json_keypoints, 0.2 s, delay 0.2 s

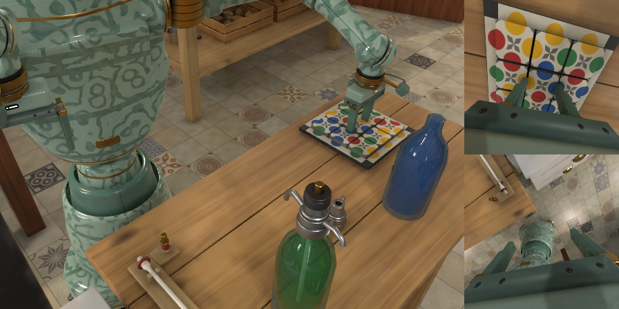R 385 -145 1007, 0 0 -100, 0 -100 0, 110. L 353 618 794, -1 0 -100, 28 -96 0, 55. Base. Camera 1016 -83 1465, -68 33 -65, 45 89 -1
{"right": {"points": [385.4, -144.6, 1126.7, 385.3, -79.7, 1006.6, 385.3, -209.7, 1006.7]}, "left": {"points": [354.3, 617.8, 914.1, 363.4, 581.5, 794.1, 342.7, 653.9, 794.2]}, "base": [0.0, 0.0, 0.000]}

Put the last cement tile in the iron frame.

{"right": {"points": [385.4, -144.7, 1126.6, 385.3, -79.8, 1006.6, 385.3, -209.8, 1006.6]}, "left": {"points": [354.7, 618.3, 914.3, 366.2, 573.8, 794.2, 340.9, 662.6, 794.3]}, "base": [0.0, 0.1, 0.000]}
